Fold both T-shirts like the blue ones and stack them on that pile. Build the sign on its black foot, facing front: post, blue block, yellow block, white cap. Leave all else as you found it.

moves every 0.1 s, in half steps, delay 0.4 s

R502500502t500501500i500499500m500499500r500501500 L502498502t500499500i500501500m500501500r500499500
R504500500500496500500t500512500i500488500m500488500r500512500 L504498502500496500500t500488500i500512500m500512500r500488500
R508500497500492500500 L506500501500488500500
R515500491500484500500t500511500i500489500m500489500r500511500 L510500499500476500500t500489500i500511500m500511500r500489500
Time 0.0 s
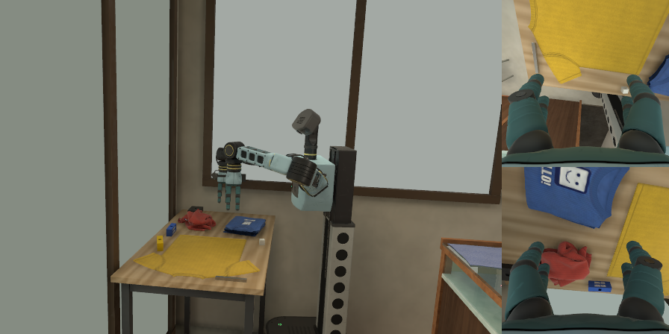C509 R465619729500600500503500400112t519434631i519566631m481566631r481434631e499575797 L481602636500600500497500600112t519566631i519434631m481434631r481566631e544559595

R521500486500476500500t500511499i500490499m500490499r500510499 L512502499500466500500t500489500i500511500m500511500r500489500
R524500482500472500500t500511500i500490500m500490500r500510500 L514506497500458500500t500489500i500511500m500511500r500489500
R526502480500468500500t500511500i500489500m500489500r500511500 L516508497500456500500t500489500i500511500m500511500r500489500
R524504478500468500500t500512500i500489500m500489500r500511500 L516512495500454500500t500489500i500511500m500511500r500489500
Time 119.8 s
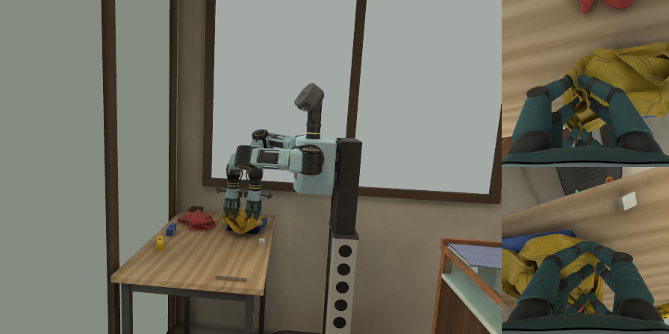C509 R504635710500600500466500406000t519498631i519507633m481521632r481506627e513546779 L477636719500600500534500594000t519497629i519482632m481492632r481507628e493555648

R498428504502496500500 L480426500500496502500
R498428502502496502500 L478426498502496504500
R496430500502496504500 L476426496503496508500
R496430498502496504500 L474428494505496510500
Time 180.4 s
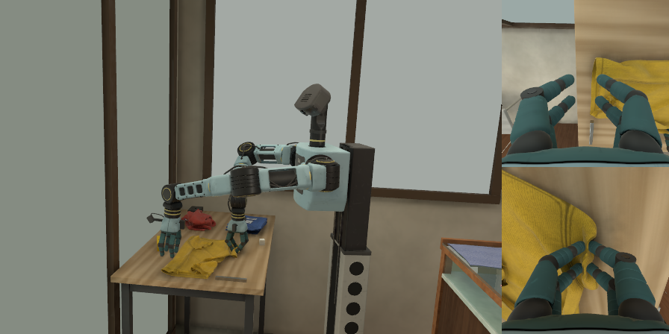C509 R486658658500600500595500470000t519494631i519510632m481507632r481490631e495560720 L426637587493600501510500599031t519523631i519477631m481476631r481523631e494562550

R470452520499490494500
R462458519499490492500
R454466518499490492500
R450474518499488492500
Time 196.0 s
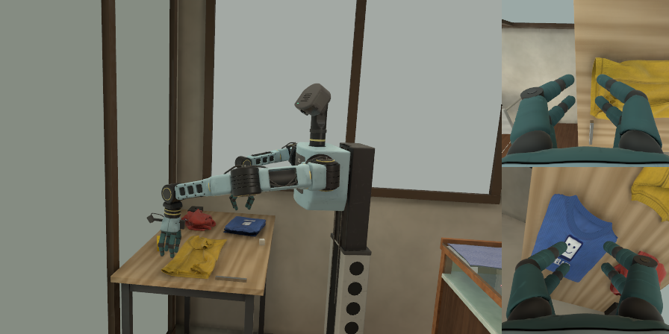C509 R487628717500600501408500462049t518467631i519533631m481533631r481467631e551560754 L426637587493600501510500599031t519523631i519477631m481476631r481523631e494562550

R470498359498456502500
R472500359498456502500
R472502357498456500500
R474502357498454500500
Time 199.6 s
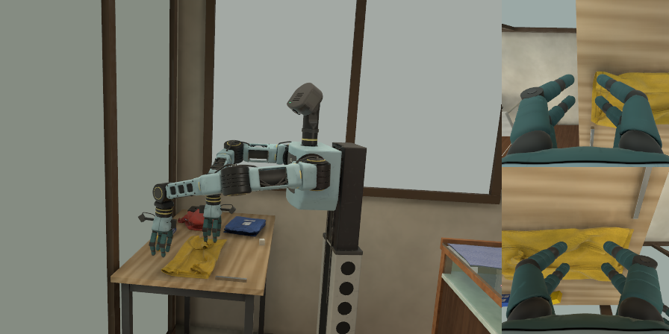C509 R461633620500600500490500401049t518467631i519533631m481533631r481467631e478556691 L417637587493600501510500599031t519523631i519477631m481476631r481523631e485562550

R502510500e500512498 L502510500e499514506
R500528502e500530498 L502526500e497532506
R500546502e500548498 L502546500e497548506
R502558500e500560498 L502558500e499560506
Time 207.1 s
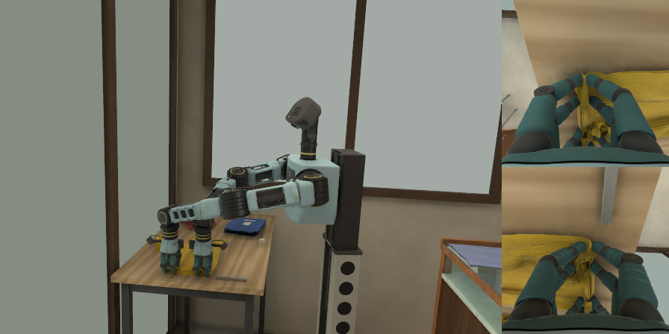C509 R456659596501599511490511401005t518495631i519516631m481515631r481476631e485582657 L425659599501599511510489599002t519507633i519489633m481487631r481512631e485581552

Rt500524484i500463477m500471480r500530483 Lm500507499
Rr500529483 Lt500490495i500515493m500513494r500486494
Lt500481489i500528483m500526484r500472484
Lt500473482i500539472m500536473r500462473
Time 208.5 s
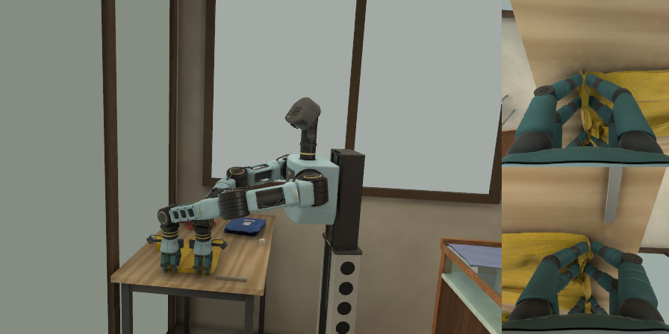C509 R456658597501599512490512401000t518498630i519514630m481505628r481487628e484580659 L425658600501599512510488599000t519506631i519490632m481492631r481509631e485580552

R508440549496500500500 L508440551496500502500
R509446555e484462567 L509446555496500500500
R509450559496500500500e488464569 L511450559496500500500
R511456563e492466572 L511456561496500500500
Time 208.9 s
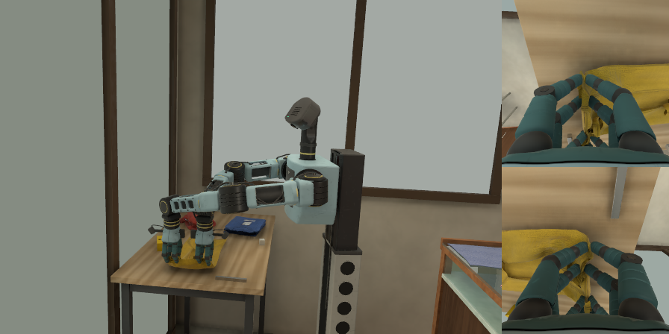C509 R457648602500599510490510401000t518498630i519514630m481505628r481487628e480574667 L426648605501599510510490599000t519506631i519490632m481492631r481509631e484575554

R510462565 L510462565
R512466569498500500500 L510466569496500502500
R510470571496500500500 L512470571
R510472573 L512472571496500502500
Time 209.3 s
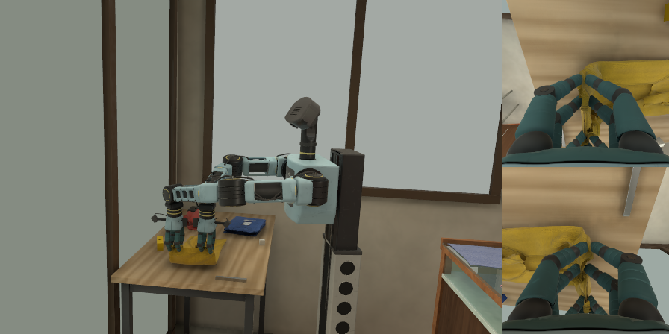C509 R458640610500600508490508401000t518498630i519514630m481505628r481487628e478569678 L427640613501600508510492599000t519506631i519490632m481492631r481509631e483571559

R512476573496500500500 L512476573
R512480569 L512482569496500500500
R510486565498500500500 L510486565t500474483
R509490555 L509490555
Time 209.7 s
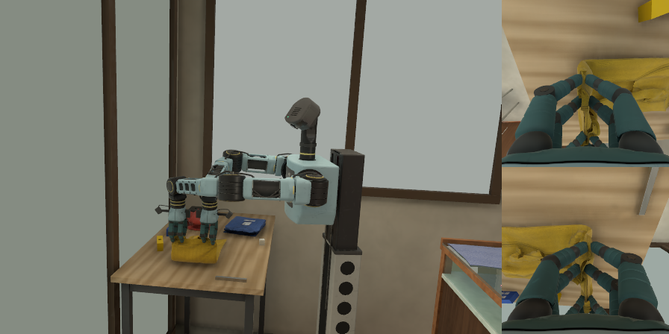C509 R459635621500600506490506401000t518498630i519514630m481505628r481487628e478565690 L428635624501600506510494599000t519506631i519490632m481492631r481509631e483570568

R506494543e511492539 L508494543498500502500
R506496529 L508496529
hold
hold
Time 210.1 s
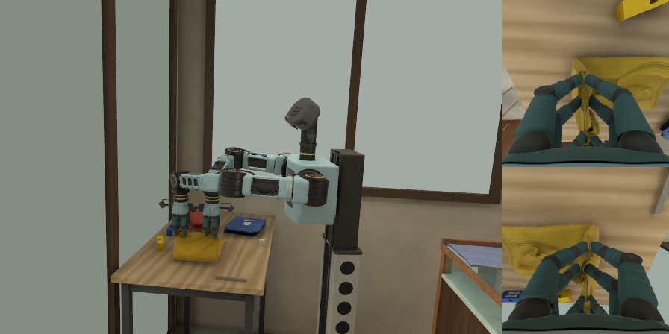C509 R460633631500600504490504401000t518498630i519514630m481505628r481487628e479564702 L429633634501600504510496599000t519506631i519490632m481492631r481509631e484570579

hold
hold
hold
hold
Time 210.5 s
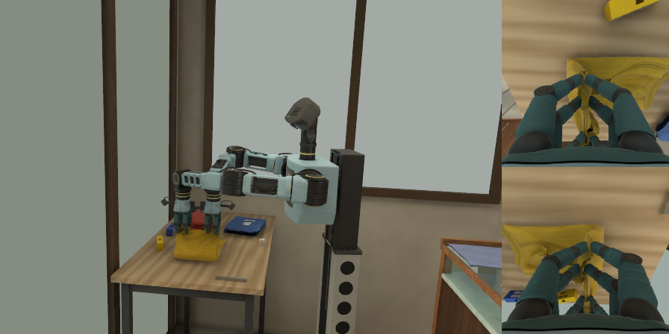C509 R461632635500600504490504401000t518498630i519514630m481505628r481487628e480563705 L429633638501600503510497599000t519506631i519490632m481492631r481509631e484570583

R502500496 L502500496
hold
hold
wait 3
R502498498 L502498496
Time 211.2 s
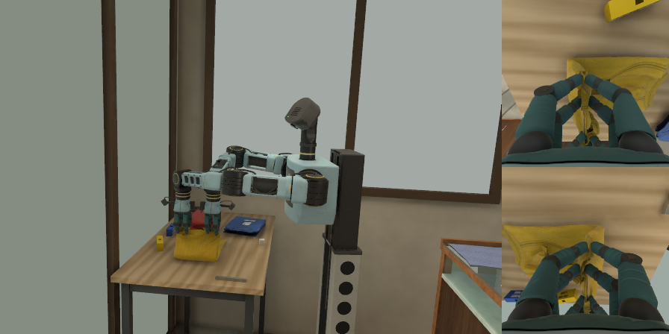C509 R461632635500600504490504401000t518498630i519514630m481505628r481487628e480563705 L429633638500600503510497599000t519506631i519490632m481492631r481509631e484570583

R503498492 L503498490 B500499499
R503498486 L504498482500498500500 B501497496
R504500476498498500500 L506498474 B501495493
R505500468498496500500 L505500464500496500500 B502493491
R507500460498494500500 L506500454500494500500 B502491489
R508498451500492500500 L507498442500492500500 B502490487
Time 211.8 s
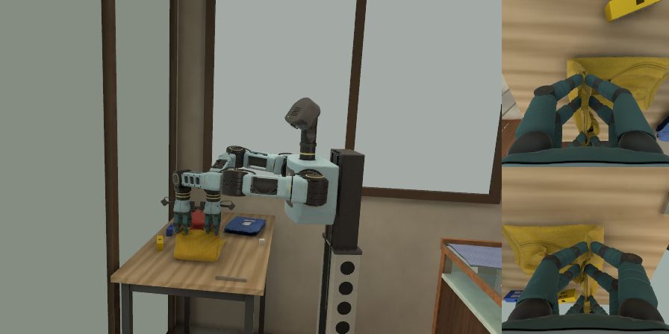C509 R461632635500600505489505401000t518498630i519514630m481505628r481487628e480563705 L429633638500600503511497599000t519506631i519490632m481492631r481509631e484570583

R509498443500492500500 L510498433500492500500 B502488485
R512498433500492500500 L511498423500492500500 B503487483
R512500429500490502500 L511498417500490500500 B504486482
R510500425500490502500e490504429 L509500412500490498500 B504485481
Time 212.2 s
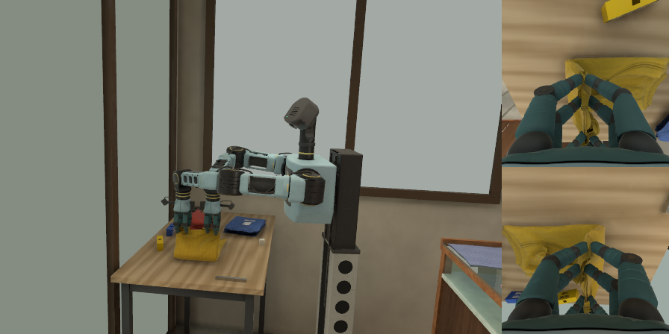C509 R460632636500600504489504401000t518498630i519514630m481505628r481487628e480564706 L429633640500600503511497599000t519506631i519490632m481492631r481509631e480569581

R511500419500490502500e492500425 L512500407500490498500 B503484480
R513498417500490500500e495500423 L512498405500490498500 B503484479
R515498417498488500500 L514498403500488500500 B504484479
R515498415498488500500 L512498403500488500500 B504484480
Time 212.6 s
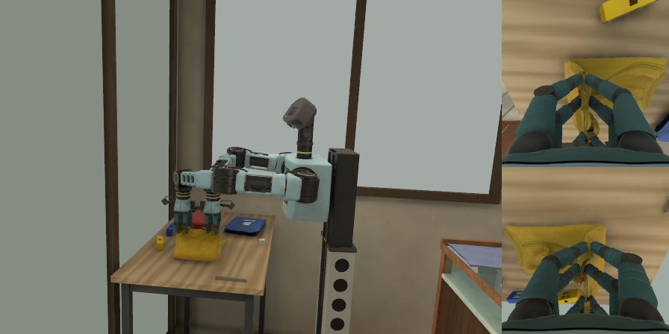C509 R460632637500600504488504401000t518498630i519514630m481505628r481487628e481565707 L429633640500600503512497599000t519506631i519490632m481492631r481509631e475567578

R511500417498488500500 L510500405498488500500 B503484480
R511500421500490502500 L510500409498490498500e518490427 B503485481
R512498425500490502500 L511498415498490498500 B503486482
R512498431500492502500 L511498421500490498500 B503487483
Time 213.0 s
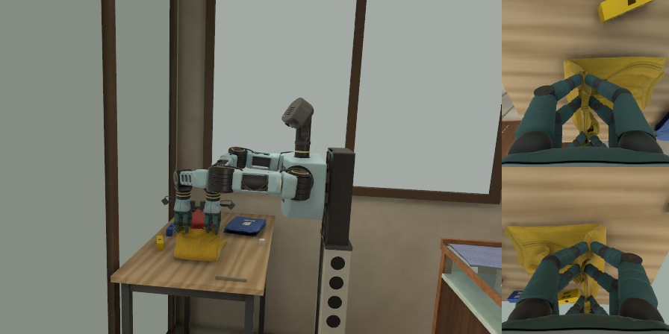C509 R460632637501600504488504401000t518498630i519514630m481505628r481487628e483565707 L429633640500600504512496599000t519506631i519490632m481492631r481509631e472566575

R510498435498492500500 L510498427500492500500 B503488485
R509498445498492500500 L510498435500492500500 B503490487
R508500453 L507498444 B502491489
R507500460500494502500 L506498454498494500500 B501493491
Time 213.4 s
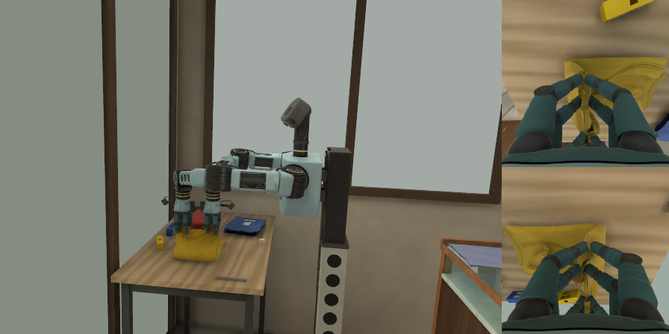C509 R460632636500600505488505401000t518498630i519514630m481505628r481487628e486566705 L429633640500600504511496599000t519506631i519490632m481492631r481509631e470564575

R507498470 L505498466 B501495494
R506498480 L506498478 B501497496
hold
hold
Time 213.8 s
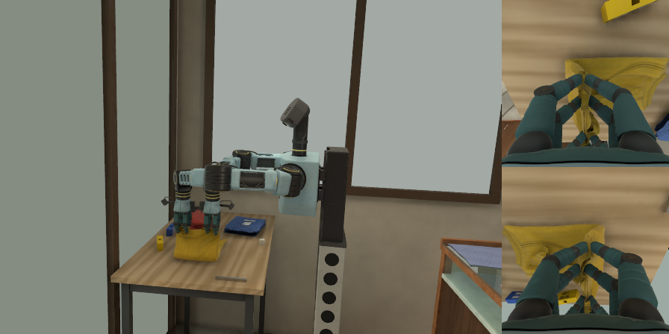C509 R460632635501600504489504401000t518498630i519514630m481505628r481487628e488568704 L429633639500600504511496599000t519506631i519490632m481492631r481509631e470564573

hold
hold
hold
hold
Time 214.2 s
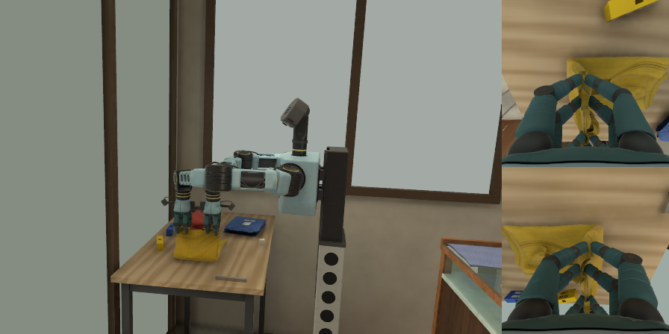C509 R460632634500600504489504401000t518498630i519514630m481505628r481487628e489568703 L429633638500600503511497599000t519506631i519490632m481492631r481509631e471564573

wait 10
R503500512 L503500512
R504502524498500500500 L504500524498500500500
R506504543496500500500 L506502543496500502500
R507506557494500501500 L507504557494500501500
R508508565492500501500 L508508565494500501500
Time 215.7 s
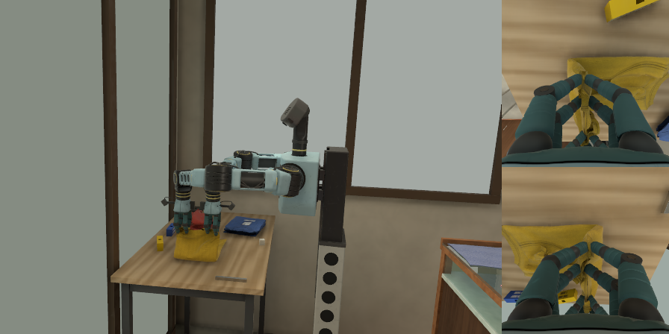C509 R460632634500600504489504401000t518498630i519514630m481505628r481487628e489568703 L429633638500600503511497599000t519506631i519490632m481492631r481509631e470564573

R508512569492500501500 L510510569494500501500
R508514569492500499500 L510514569494500501500
R508518567494500499500 L510516567494500501500
R508520567494500499500e508506573 L510518567494500501500
